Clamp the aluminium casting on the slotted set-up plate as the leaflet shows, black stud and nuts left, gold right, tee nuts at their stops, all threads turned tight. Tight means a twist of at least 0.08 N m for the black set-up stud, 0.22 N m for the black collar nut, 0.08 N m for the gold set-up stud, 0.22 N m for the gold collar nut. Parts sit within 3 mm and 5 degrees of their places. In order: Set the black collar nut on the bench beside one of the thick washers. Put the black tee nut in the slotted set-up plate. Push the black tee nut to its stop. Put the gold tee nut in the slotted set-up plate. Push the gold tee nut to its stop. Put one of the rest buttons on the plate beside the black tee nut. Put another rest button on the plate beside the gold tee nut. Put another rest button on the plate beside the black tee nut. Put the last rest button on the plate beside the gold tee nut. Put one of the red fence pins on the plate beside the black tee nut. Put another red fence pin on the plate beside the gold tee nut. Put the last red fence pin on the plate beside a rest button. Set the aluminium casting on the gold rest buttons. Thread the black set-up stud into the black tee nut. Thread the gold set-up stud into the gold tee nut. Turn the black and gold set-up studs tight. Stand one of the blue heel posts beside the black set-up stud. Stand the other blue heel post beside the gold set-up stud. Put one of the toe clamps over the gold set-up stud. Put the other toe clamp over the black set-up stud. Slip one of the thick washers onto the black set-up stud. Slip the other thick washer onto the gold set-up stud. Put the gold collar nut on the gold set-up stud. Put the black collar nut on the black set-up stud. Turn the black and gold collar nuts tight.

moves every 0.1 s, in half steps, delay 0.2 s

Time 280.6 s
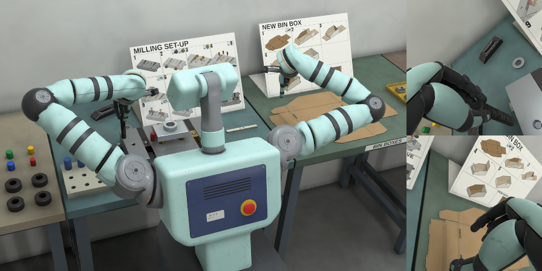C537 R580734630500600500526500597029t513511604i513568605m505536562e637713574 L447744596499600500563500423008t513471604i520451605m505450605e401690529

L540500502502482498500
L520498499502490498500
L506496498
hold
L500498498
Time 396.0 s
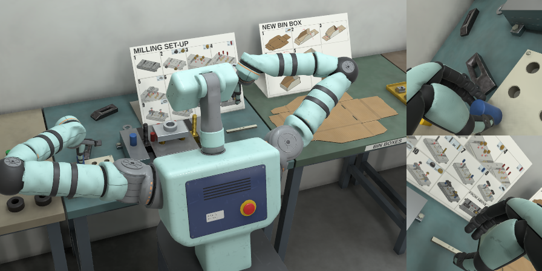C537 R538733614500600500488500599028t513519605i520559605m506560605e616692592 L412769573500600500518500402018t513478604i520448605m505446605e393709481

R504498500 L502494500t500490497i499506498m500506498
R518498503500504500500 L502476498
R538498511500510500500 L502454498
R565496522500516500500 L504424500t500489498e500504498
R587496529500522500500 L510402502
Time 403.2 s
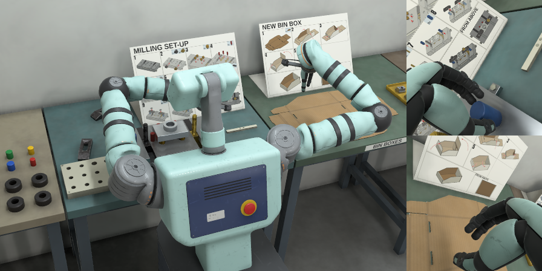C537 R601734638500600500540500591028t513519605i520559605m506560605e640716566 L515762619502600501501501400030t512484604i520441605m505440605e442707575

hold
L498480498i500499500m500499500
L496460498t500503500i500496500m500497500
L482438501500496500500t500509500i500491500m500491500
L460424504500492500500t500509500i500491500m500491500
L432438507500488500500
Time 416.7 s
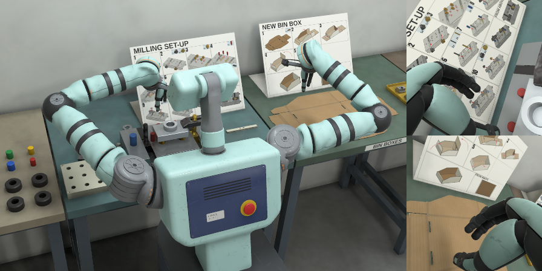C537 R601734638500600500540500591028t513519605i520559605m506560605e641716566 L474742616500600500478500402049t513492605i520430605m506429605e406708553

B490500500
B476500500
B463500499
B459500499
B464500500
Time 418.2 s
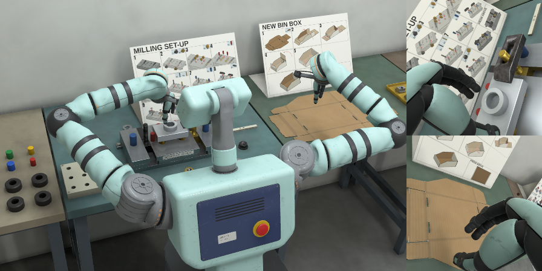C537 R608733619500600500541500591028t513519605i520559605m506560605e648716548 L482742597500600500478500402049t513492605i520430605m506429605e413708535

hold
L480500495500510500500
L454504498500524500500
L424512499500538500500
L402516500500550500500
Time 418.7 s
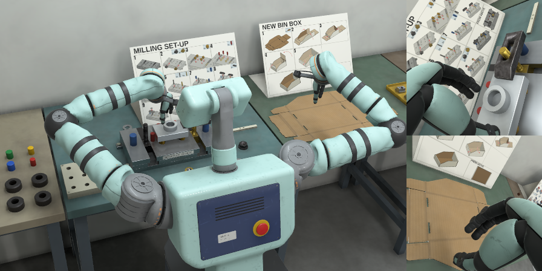C537 R608734620500600500540500591028t513519605i520559605m506560605e647716548 L477743598501600500470500405049t513492605i520430605m506429605e409711532

L390518502500556500500
L388518502502560500500
L390518500502560502500
L392518500500560502500
L392518500500560502500
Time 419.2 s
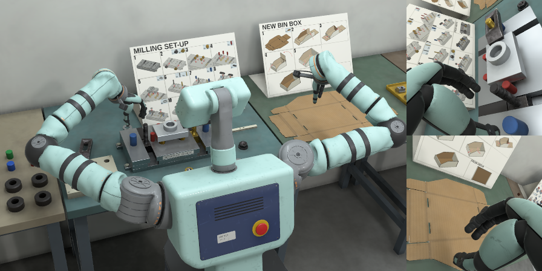C537 R607733620500600500540500591028t513519605i520559605m506560605e647716548 L451748598501600500430501428049t513492605i520430605m506429605e400723522

L392520500500560502500
L392520500500558502500
L396526502500556504500
L416546501500546504500
L442566498500534504500e530538547
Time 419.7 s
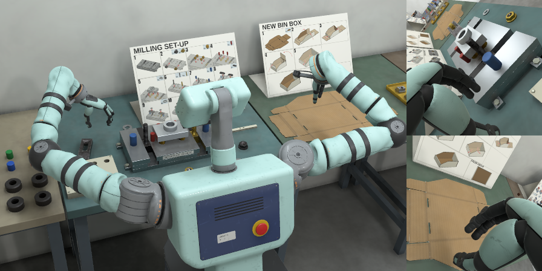C537 R607733620500600500540500591028t513519605i520559605m506560605e647716548 L421753599502600500403502475049t513492605i520430605m506429605e401729525

L470562497500520504500
L490546498
L500524498
L504510498
hold
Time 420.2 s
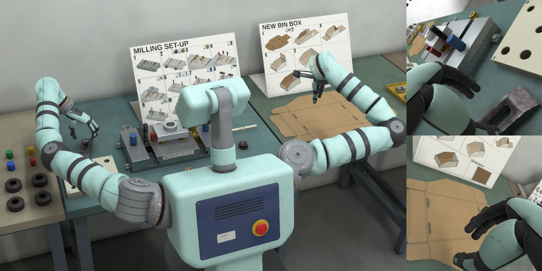C537 R607733620500600500540500591028t513519605i520559605m506560605e648716548 L410768599501600500400501497049t513492605i520430605m506429605e406737532

hold
hold
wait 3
L502498496
hold
hold
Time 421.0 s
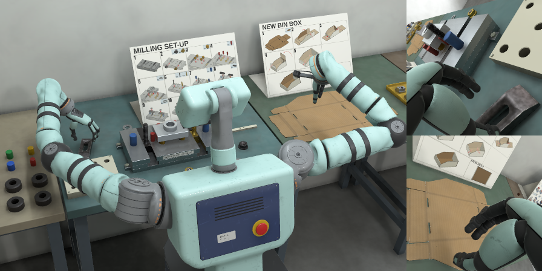C537 R608733620500600500541500591028t513519605i520559605m506560605e648716548 L410769599500600500400500497049t513492605i520430605m506429605e406737533

hold
L500508496
L500520496500498502500
L500532496
L500538494
L500534496
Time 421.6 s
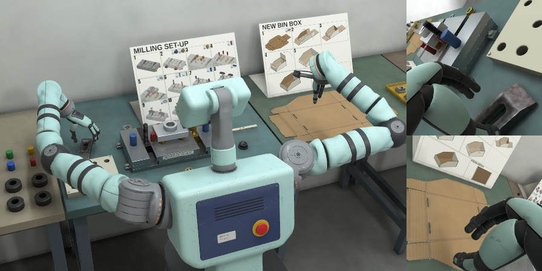C537 R608733620500600500541500591028t513519605i520559605m506560605e648716548 L410772599500600500400500496049t513492605i520430605m506429605e405739532

L500526496
L502514496
hold
hold
L500496498t500497500i500503500m500503500
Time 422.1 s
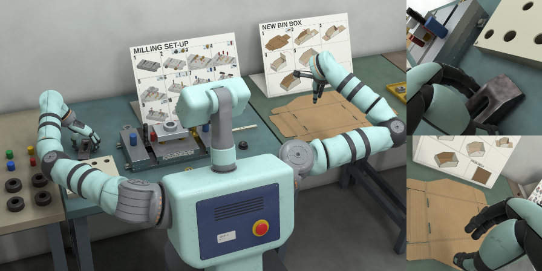C537 R607733620500600500540500591028t513519605i520559605m506560605e648716548 L410780599500600500400500496049t513492605i520430605m506429605e405744531

Lt500495500i500505500m500505500
Li500505500m500505500
Lt500495500i500505500m500505500
Lt500496500i500505500m500505500
Lt500496500i500505500m500506500
Lt500501500i500505500m500506500
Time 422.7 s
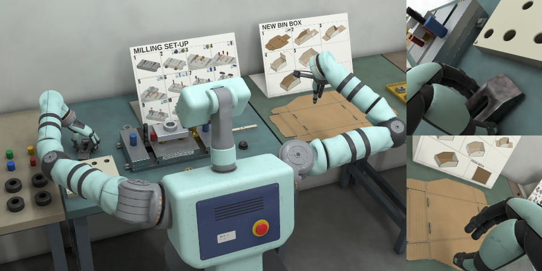C537 R607733620500600500541500591028t513519605i520559605m506560605e648716548 L410780599500600500400500496039t513487605i520435605m506435606e405744531

Lt500497499i500501500m500502499
Lt500487498i499504499m500505498
Lt501478495i499507498m499507497
Lt502477495i499509498m499509497
Lt502477495i499511498m499511497
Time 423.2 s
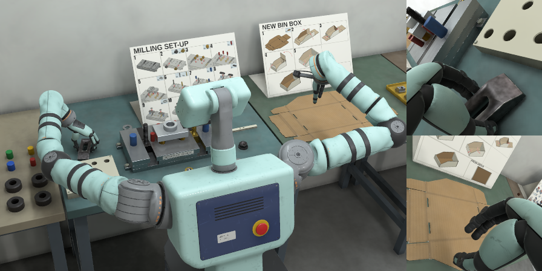C537 R607733620500600500541500591028t513519605i520559605m506560605e648716548 L410780599500600500400500496034t513485604i520439605m506439605e405744531

hold
Lt502478494
Lm500511496
L500494498
L502478498
L504458498500498500500
L516434495500484500500
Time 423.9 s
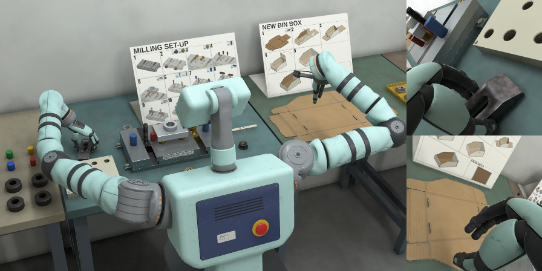C537 R607734620500600500541500591028t513519605i520559605m506560605e648716548 L410780599500600500400500496032t513484604i520439605m505439605e405744531

L530416495500470500500
L542424496500456500500
L550442498500446498500
L556456498500442498500
L558460498502440498500
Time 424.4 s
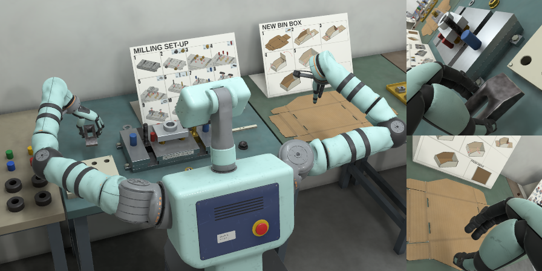C537 R608733619500600500541500591028t513519605i520559605m506560605e648716548 L417763599499600499405499470032t513484604i520439605m505439605e401738526

L558460498502440498500
L558460498502440500500
L558460498500440500500
L558460498500438498500
L558462498502438498500
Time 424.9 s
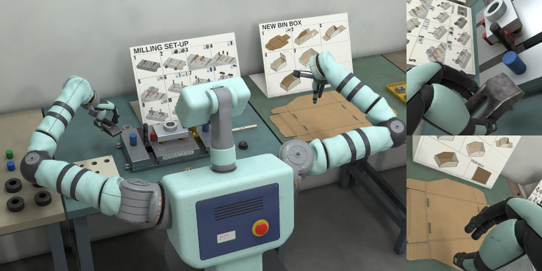C537 R607733620500600500541500591028t513519605i520559605m506560605e648716548 L433754599499600499436499424032t513484604i520439605m505439605e397732516

L558460498502440498500
L558460498500440498500t500478494
L558460498500440500500
L554462498502444500500
L550470498502446498500
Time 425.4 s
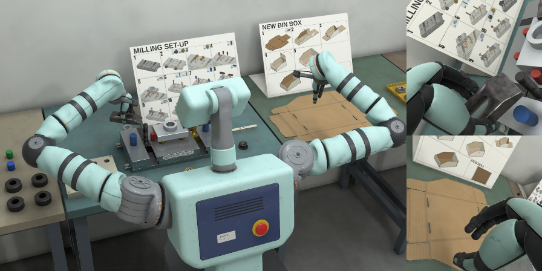C537 R607733620500600500541500591028t513519605i520559605m506560605e647716548 L449744599500600499488499401032t513484604i520439605m505439605e399721519

L548488496500448498500
L542504496500454500500
L526518497500472500500
L510526498
L500518496
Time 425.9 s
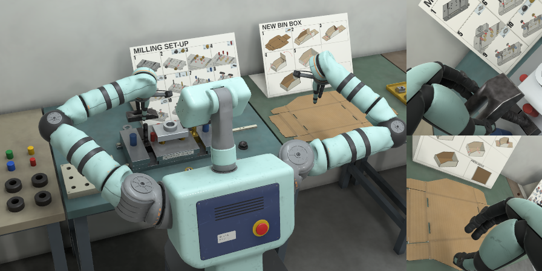C537 R608734620500600500541500591028t513519605i520559605m506560605e647716548 L461742599500600500533500406032t512484604i520439605m505439605e409708530

L498506496
hold
hold
hold
hold
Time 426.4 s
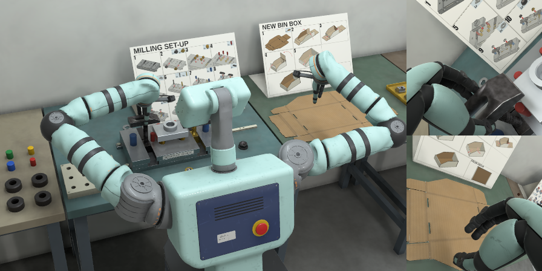C537 R608733620500600500540500591028t513519605i520559605m506560605e648716548 L462747599500600500535500406032t512484604i520439605m505439605e410709532

hold
hold
L498494496
Lt502479494
L498494496
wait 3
L500504496502498500500
L500512496504498498500
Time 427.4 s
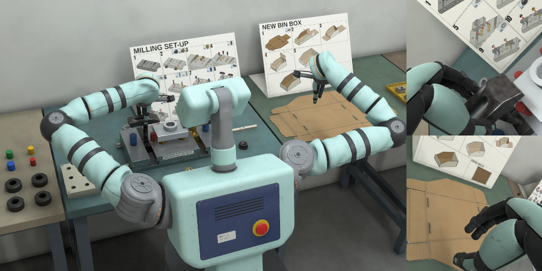C537 R608734620500600500541500591028t513519605i520559605m506560605e648716548 L462747599500600500535500406032t512484604i520439605m505439605e409709532

L500514496
L500514496
L500518496
L500522498
L500522498
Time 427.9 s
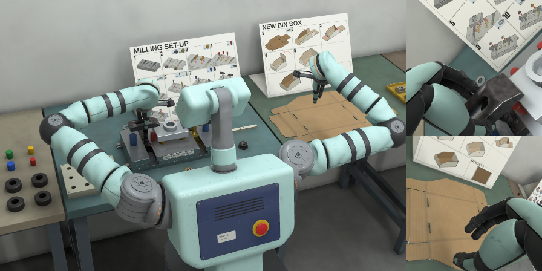C537 R608734620500600500541500591028t513519605i520559605m506560605e648716548 L462751599501600501536501407032t513484604i520439605m505439605e409712532

L500518496
L500508496
hold
hold
hold
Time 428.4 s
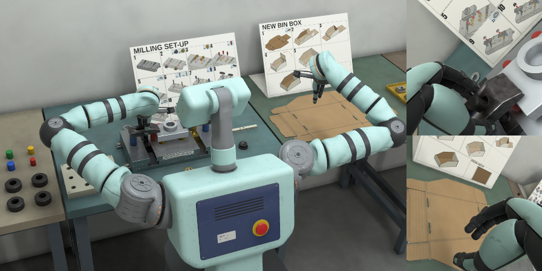C537 R608734620500600500541500591028t513519605i520559605m506560605e648716548 L462757599501600501536501407032t513484604i520439605m505439605e408715532

L498498498t501489498i500506499m500506498
Lt500499500i500501500m500501500
Lt500501500i500499500m500499500
Lt500501500i500498500m500498500
L500494496t500501500i500497500m500498500
Lt500502500i500497500m500497500
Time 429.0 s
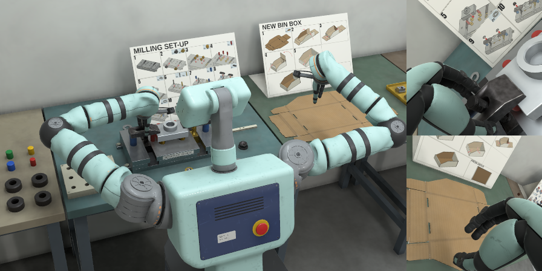C537 R608734620500600500541500591028t513519605i520559605m506560605e648716548 L462757599501600501536501407036t512486604i520438606m505438606e408715532

Lt500505500i500494500m500494500
Lt500504500
hold
hold
L498490496
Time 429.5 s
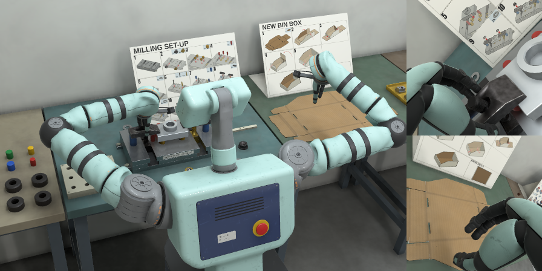C537 R608734620500600500541500591028t513519605i520559605m506560605e647716548 L462757599501600501536501407046t512490604i520431606m506431606e408715532

L498478498
L500468498
L500462498
L500464498
L500470496
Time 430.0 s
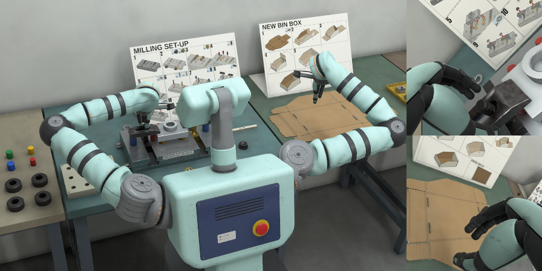C537 R608734620500600500541500591028t513519605i520559605m506560605e647716548 L462752599501600501536501407047t512491604i520431606m506431606e408713532

L498476496
L498482498498500502500
L500486498
hold
L500494498
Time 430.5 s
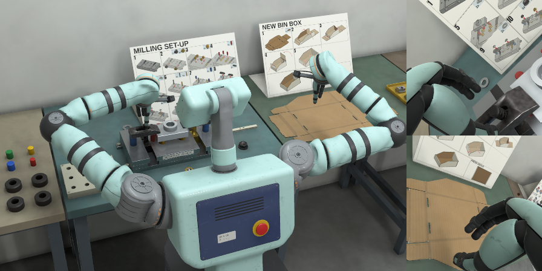C537 R608734620500600500541500591028t513519605i520559605m506560605e647716548 L462746599500600500536500407047t512491604i520431606m506431606e409709531

hold
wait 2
Li500499500m500501499
Lt500504501i498494501m499509496
Lt500512500i496487500m499525483
Lt500517499i495485499m499530467
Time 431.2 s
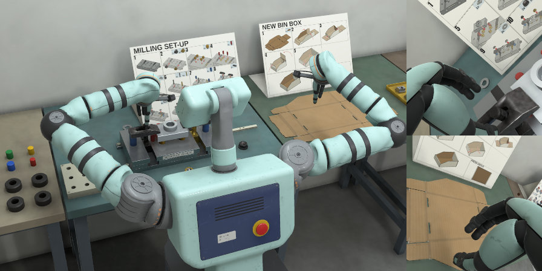C537 R608734620500600500541500591028t513519605i520559605m506560605e647716548 L462746599500600500536500407047t512491604i520430606m505432605e410709532

Lt501515498i495487497m500522464
Li498492498m500508478
Lt500504499i498496499m501501490
Lm501500495
Lt500501500
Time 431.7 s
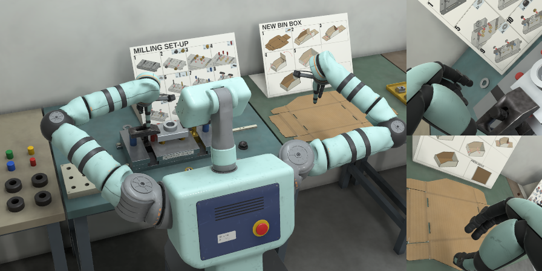C537 R608734620500600500541500591028t513519605i520559605m506560605e647716548 L462746599500600500536500407059t513509603i514411604m505463567e410709532

L494500504
L487506521
L474516543t500491500i500505501
L462524565t500488497i500510499
L455530580t500489494i500512494
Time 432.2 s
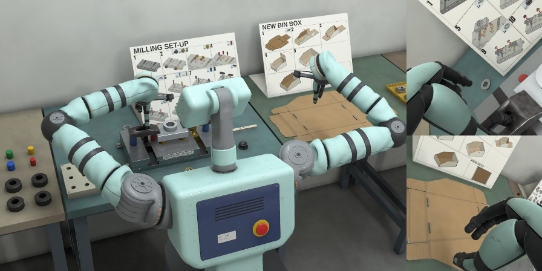C537 R608733620500600500541500591028t513519605i520559605m506560605e647716548 L460747603500600500536500407060t513511603i513411604m505463563e410710532

L451530584t500489488i500511489
L451532584t500490489i500510487
L453536584t500496498i500501500
L461548572t500493498i500505500m500500498
L472568551t500498498i500502497m499500500
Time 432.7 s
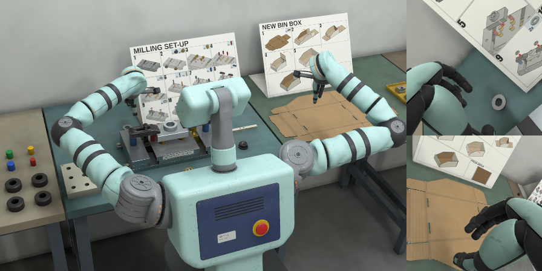C537 R608734620500600500541500591028t513519605i520559605m506560605e647716548 L448756625501600499536499407032t513491593i513430594m506463562e413720540

L481570529t500496498i500505497m500500499
L492552510t500493499i501507498m500500498
L498530500t500501499i500498498m500500501
L500514496t500499498i500501497m500500501
L500504496t500504499i500496499
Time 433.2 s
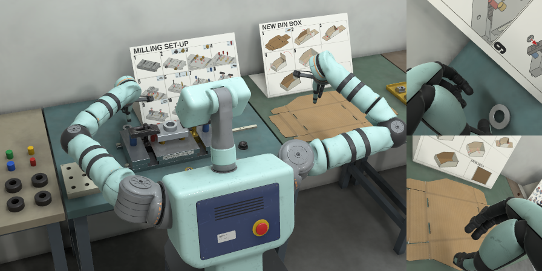C537 R608734620500600500540500591028t513519605i520559605m506560605e648716548 L442772635500600500536500407023t513485592i513436593m505463561e417731545

Li500498500
hold
hold
hold
L498510498500502500500
L498522498
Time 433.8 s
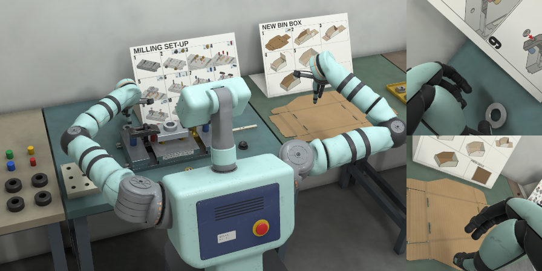C537 R608734620500600500541500591028t513519605i520559605m506560605e648716548 L442773635500600500536500407028t513489591i513432591m505463562e417732545

L498534498
L498538498
L500536498
L500526498
L500512496
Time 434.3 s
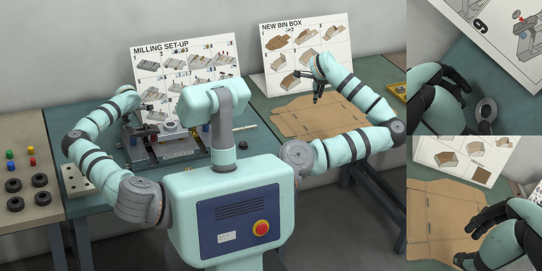C537 R608734620500600500541500591028t513519605i520559605m506560605e648716548 L442781636500600500535500406028t513489591i513432591m505463562e417736545

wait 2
L498500498
hold
L498496498i499500500
L498494498t500498500i500503500
Lt500495500i500505500
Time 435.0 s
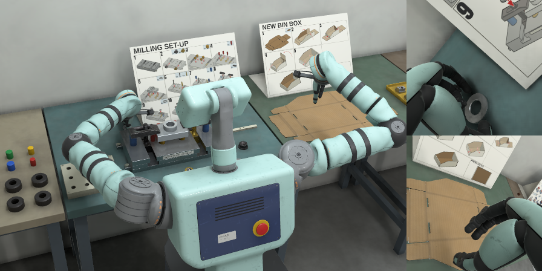C537 R608734620500600500541500591028t513519605i520559605m506560605e647716548 L442784636500600500535500406028t513489591i513432591m505463562e417738545

L500494496
Lt501496500i501505500
Li501505500
Li501505500
Lt499504500i500505500
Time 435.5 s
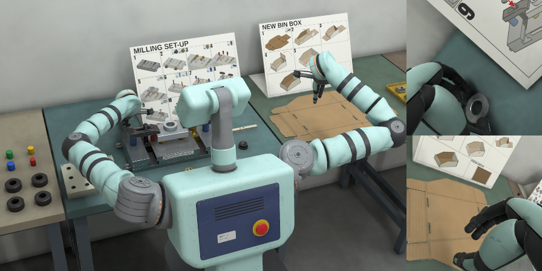C537 R608734620500600500541500591028t513519605i520559605m506560605e648716548 L442784635500600500535500406021t513484591i514437591m505463562e417738545

Lt500502500i499500500
Lt500498499i500501499
Lt500495499i500503499m500500498
Lt500495499i501504499m500500497
Li501505499
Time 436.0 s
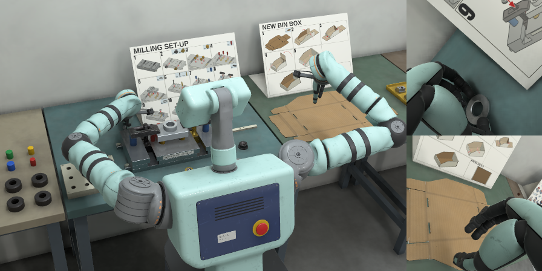C537 R608734620500600500541500591028t513519605i520559605m506560605e648716548 L442784636500600500535500406019t514484590i514442591m505463562e417738545

Lt500495499i501506498m500500497
Li501507498
Lt500495498i501508497m500500497
L500496498
L500484498
L500468496i501507497m500500498
L502454492
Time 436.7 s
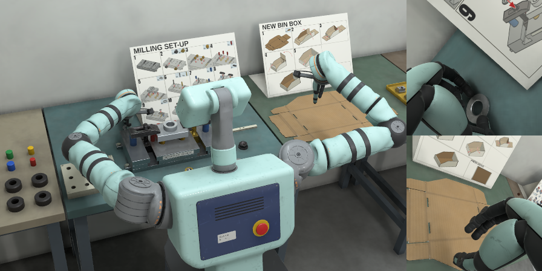C537 R608734620500600500541500591028t513519605i520559605m506560605e648716548 L442784636500600500535500406018t514483591i514441592m505463556e417738545

L504444488
L511438476m500499498
L519436463
L528434449
L534434437e485452481
